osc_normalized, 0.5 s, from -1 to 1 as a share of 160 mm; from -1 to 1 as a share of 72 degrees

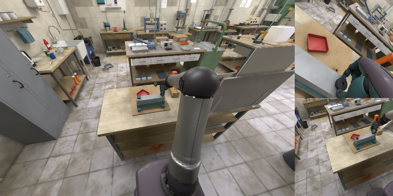R 623 -106 150, -1 -1 -100, 100 -1 -1, 15, tips 15 26 124, 16 65 126, 7 45 63, -10 43 56, -22 42 51. Base. Camera 24 138 708, 71 -14 -69, -19 -98 0

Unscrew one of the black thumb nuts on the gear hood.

[-0.003, 0.005, 0.009, -0.002, -0.001, 0.751, 1.00, 0.000, 0.000, 0.000, 0.000, 0.000, 0.000, 0.000, 0.000, 0.000, 0.000, 0.000, 0.000, 0.000, 0.000, 0.000, 0.000, 0.000, 0.000]
